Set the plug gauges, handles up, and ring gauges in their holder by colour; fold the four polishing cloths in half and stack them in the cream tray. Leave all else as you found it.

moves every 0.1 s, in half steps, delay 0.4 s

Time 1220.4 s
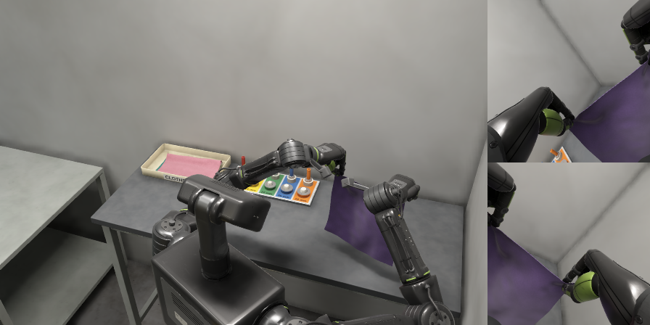C535 R595718503526591534556458571000t512536624i517547624m507545563r489543556l478542551e591733413 L562720539534591525427542447000t510458624i517450625m507455562r490457556l478458551e474733543

hold
hold
hold
R498498498 L498498498
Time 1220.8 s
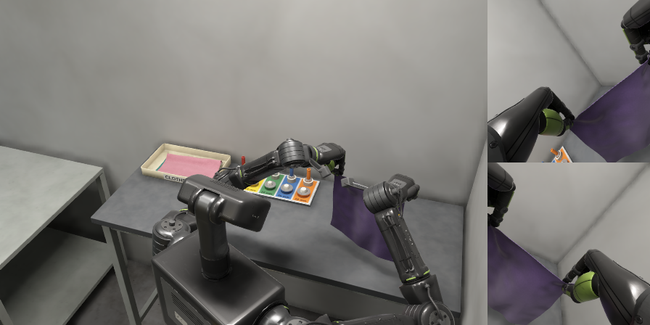C535 R595718503525591534556458571000t512536624i517547624m507545563r489543556l478542551e591733413 L561720539534591525427542447000t509458624i517450625m507455562r490457556l478458551e474733543

hold
hold
hold
B500503501
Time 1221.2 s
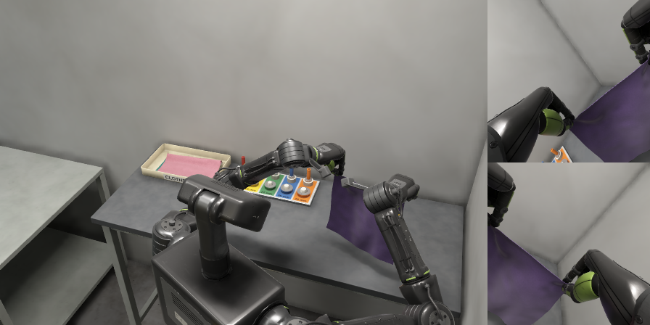C535 R595718503525591534556458571000t512536624i517547624m507545563r489543556l478542551e591733413 L561720539534591525427542447000t509458624i517450625m507455562r490457556l478458551e474733543

B500509504
B501516508
L493498505 B502523512
B502530515
